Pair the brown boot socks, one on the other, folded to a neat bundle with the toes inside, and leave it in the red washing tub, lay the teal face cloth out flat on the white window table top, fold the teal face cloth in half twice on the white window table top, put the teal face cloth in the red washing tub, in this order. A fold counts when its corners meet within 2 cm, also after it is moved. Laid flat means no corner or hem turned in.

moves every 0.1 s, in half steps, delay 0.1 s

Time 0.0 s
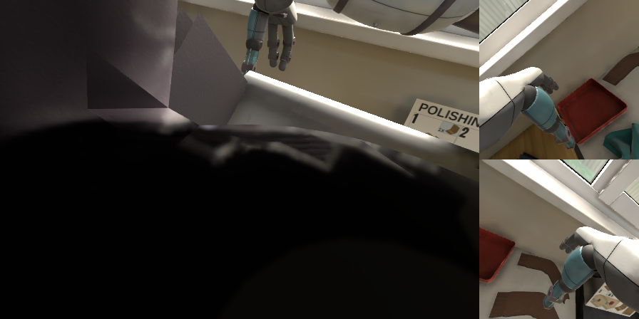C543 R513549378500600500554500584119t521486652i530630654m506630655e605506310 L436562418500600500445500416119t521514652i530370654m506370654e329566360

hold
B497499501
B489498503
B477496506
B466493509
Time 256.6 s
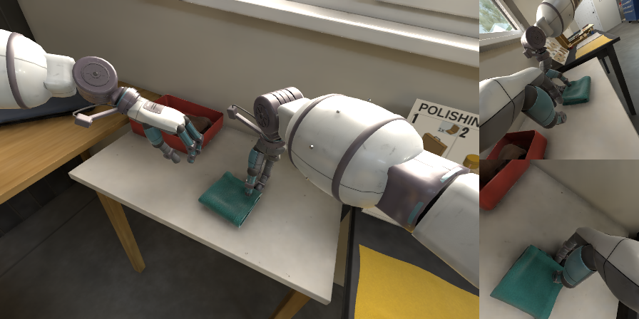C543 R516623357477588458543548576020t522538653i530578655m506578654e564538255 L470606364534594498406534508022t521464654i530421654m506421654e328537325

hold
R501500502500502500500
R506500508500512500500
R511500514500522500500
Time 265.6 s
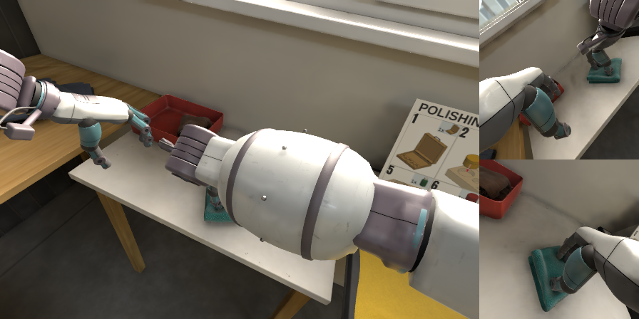C543 R500622347501600499566500575050t522522653i530593655m505593654e567535254 L439596354513598512429517431080t521492653i530392654m506392655e302524311

R497504492500462503500i500500499
R497502492500462503500
R497502492500462500500m500501500
R497502492500462500500
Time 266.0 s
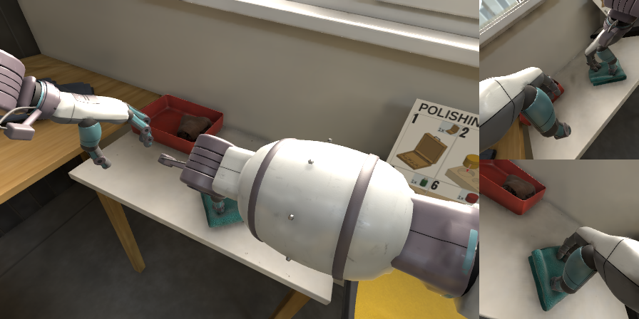C543 R500622346500600500543500590050t521523653i530593654m506593654e572532248 L439596354513598512429517431080t521492653i530392654m506392655e302524311

R497504492500462503500t499499501i500500501
R497504492500462503500t500502500m500499500
R495502491498462501500t500506500i500497500m500498500
R495502491498462501500t500509499i500494499m500496500
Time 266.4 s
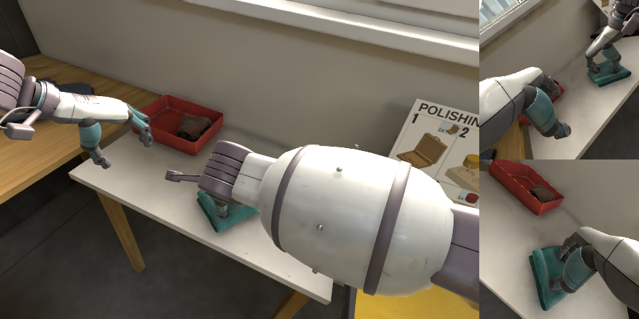C543 R499622344501600500516500599049t521524653i530593655m506593654e576529244 L439596354513598512429517431080t521492653i530392654m506392655e302524311

R495504491500462503500t500505499i500496499m500497500
R495504491501462502500t500502500i500497500m500498500
R495502491500460500500t500499500
R497504490498460501500i500499500
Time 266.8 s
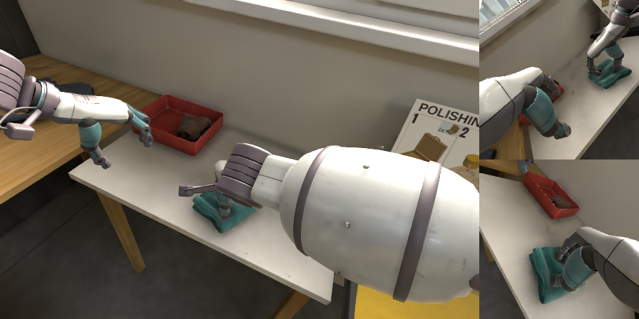C543 R498622342501600500489500599039t522530652i530590654m506589654e579524241 L439596354512598512429517431080t521492653i530392654m506392655e302524311

R497504490498462501500
R496504488498462501500t499498500
R494502489498462501500t499498501
R494502489498462501500i500500501
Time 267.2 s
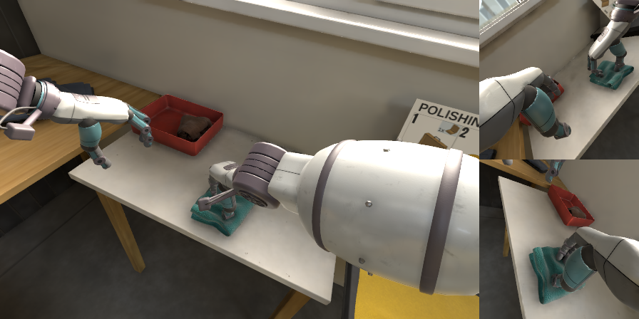C543 R497622340501600501461500592039t522530652i530589654m506589654e580517243 L439596354512598512429517431080t521492653i530392654m506392655e302524311

R493504488498462501500t500498501
R493504488498462501500t500499500m500500501
R493504488498460501500m500499501
R493502488495466504500i500499500
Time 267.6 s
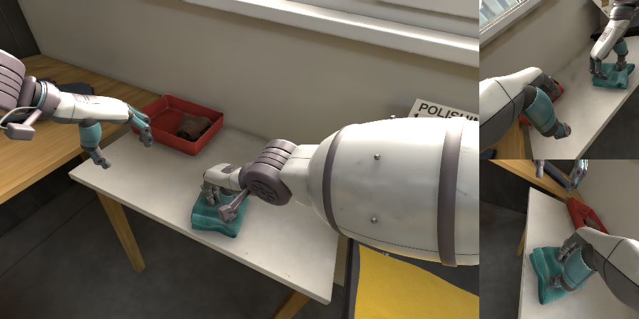C543 R496622338500600501437499578040t522529653i529589655m506589654e578503250 L439596354512598512429517431080t521492653i530392654m506392655e302524311

R497502490497464500500
R495504484499458498500
R497504480498456501500
R498504481498460501500
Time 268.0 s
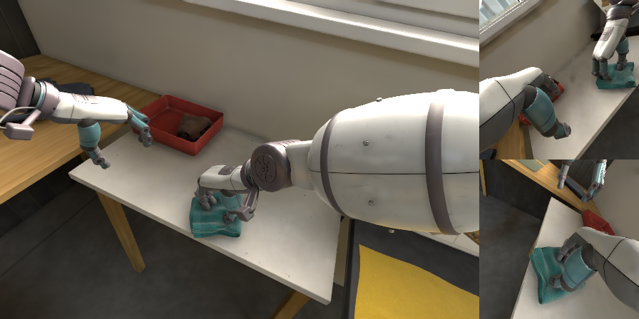C543 R495622336501600501419500558039t522528653i529589655m506587654e576501252 L438596355513598512430517431080t521492653i530392654m506392655e302524311

R493506485498462501500
R491504485498462501500 L497502502
R491504485498462501500
R493504485500462500500
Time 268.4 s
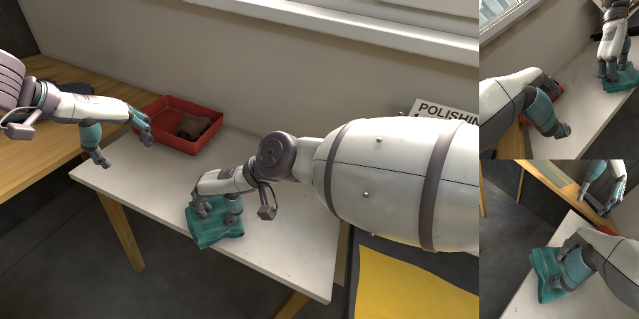C543 R494622332500600500406500533039t522528653i529588655m506587654e578513247 L439596355512598512429517431080t521492653i530392654m506392655e302524311

R493506485500462500500
R493504485499462498500
R492504483497462500500
R493504485497462500500
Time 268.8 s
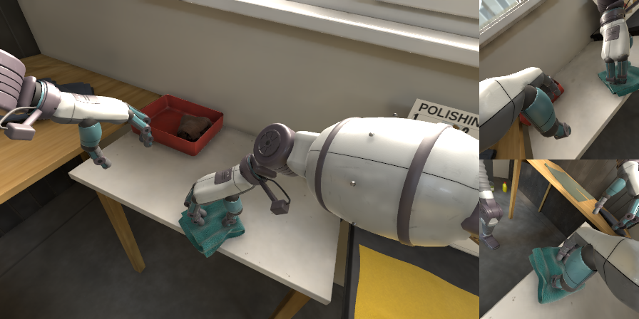C543 R492622329500600501400500506039t522528653i529588655m506587654e576519248 L439596354512598512429517431080t521492653i530392654m506392655e302524311

R493504485498462501500
R492504483500462500500
R493504485499462498500
R494504489499468498500t500501500
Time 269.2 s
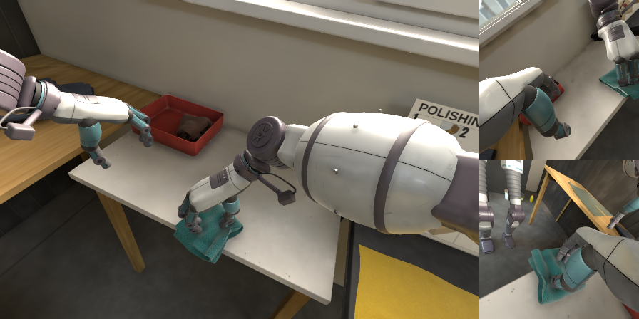C543 R491622326499600501402499478040t522528653i529588655m506587654e573522252 L439596355512598512429517431080t521492653i530392654m506392655e302524311

R495504491499476498500
R498504494
R499504498500496500500
R499504498498498501500
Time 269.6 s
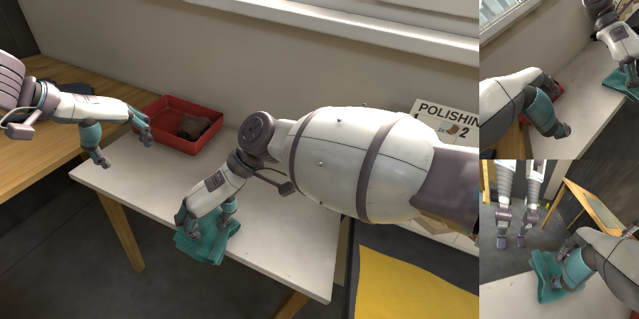C543 R490622324500600500408500462040t522528653i529588655m506587654e571522254 L439596355512598512429517431080t521492653i530392654m506392655e302524311

hold
hold
hold
hold
hold
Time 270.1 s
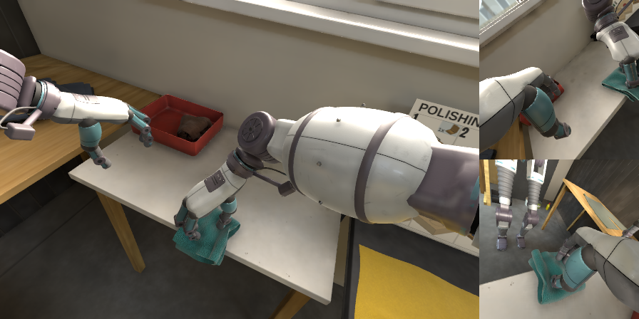C543 R490622324499600500408499461040t522528653i529588655m506587654e570523255 L439596355512598512429517431080t521492653i530392654m506392655e302524311

R502484499 L507508482504498495500
R504462499500502500500e512474496 L512518463508494491500
R517446499500512500500e524462482 L517528444513490487500
R533440497500522500500t500498500i500501500m500502500e536460465 L522530437516488485500
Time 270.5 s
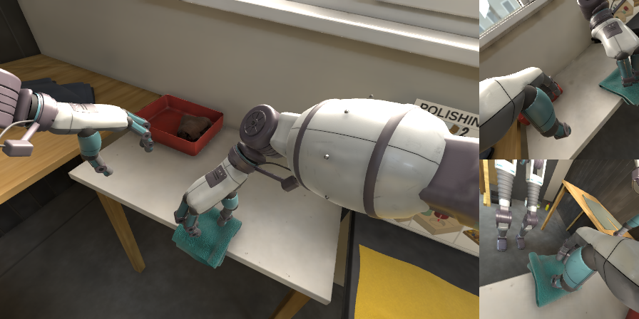C543 R490617324499600500407499463039t522528653i529588655m506588655e572520254 L441599350516597516433523430080t521492653i530392654m506392655e301526309

R546452497500528500500t500495500i500504500m500505500 L522526443517488487500
R552468495500532500500t500495500i500505500m500505500 L519522455514490489500
R553476497500534500500 L516518465511492491500e510536490
R553480497500536500500 L514518472509494493500
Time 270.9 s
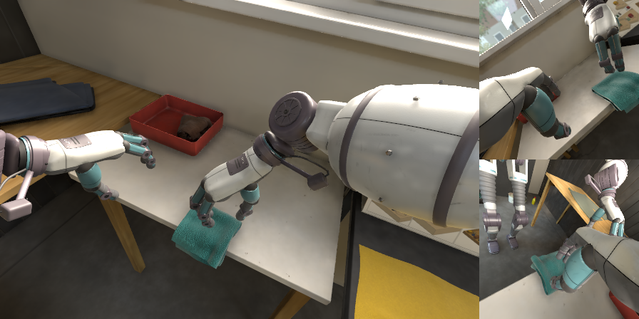C543 R501608323500600500401500484048t521524653i529593655m506592655e580513245 L445603339524593528441537428080t521492653i530392654m506392655e302538305

R552484495500536500500 L514516472509494493500
R552486495500534500500e530484447 L512518470509494493500
R552482495500534500500e526478452 L512514470509494493500
R553480497500534500500e525478450 L512516470509494493500
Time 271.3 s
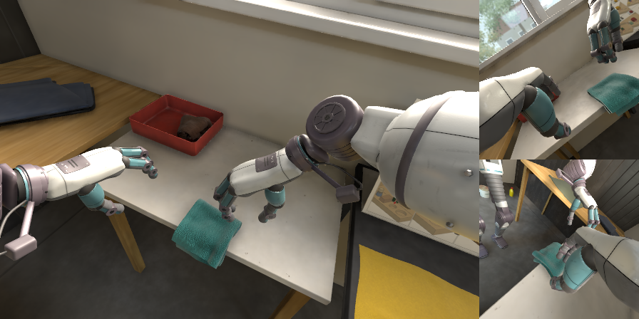C543 R512604322500600500401500510050t521523653i529593655m506593655e586510233 L448607333528589536447545428080t521492653i530392654m506392655e305546303

R553482497500534500500e522480447 L512516470511494494500
R552482495500534500500e519480450 L514516472511492494500
R548482496500532500500 L513514475511492494500
R542488495499528498500 L510516474509494495500
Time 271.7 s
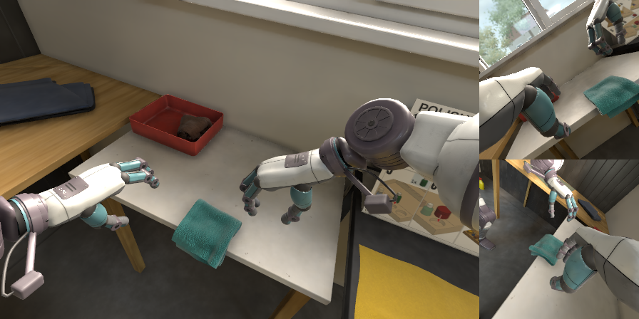C543 R523599322500600500406500535050t521523653i529593655m506593655e591505222 L451609328530585544453553429080t521492653i530392654m506392655e308555300

R532490498500520500500 L508512481506496495500
R522492498500514500500 L504508489
R512496499500508500500
L502500499
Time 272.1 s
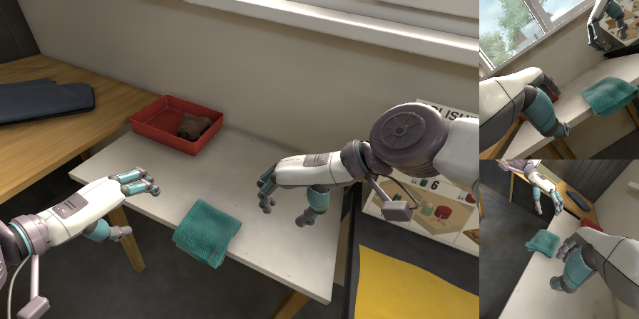C543 R529598321500600500412500548050t521523653i529593655m506593655e594503215 L453611324531582548456557430080t521492653i530392654m506392655e311561297

hold
hold
hold
Le506490518
Le513478533
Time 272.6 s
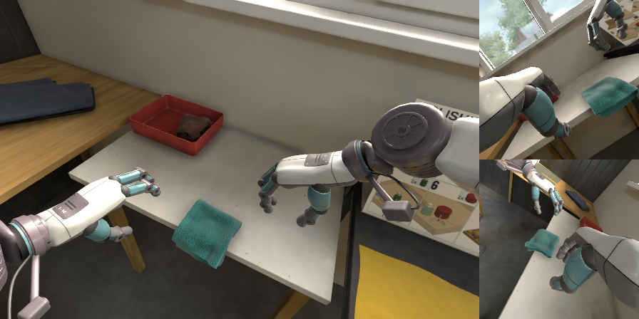C543 R530597321500600500413500549050t521523653i529593655m506593655e594502214 L453611324531582548456557430080t521492653i530392654m506392655e311561297

Le515472539
L501500502e515470536
L500502500500500500500e517472535
Le518472534
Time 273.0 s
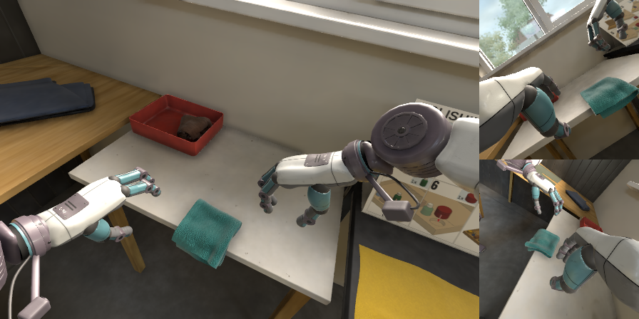C543 R530597321500600500413500548050t521523653i529593655m506593655e594503214 L453611324531582548456557431080t521492653i530392654m506392655e314556304

Le520472535
Le520470535
Le521470534
Le523470533
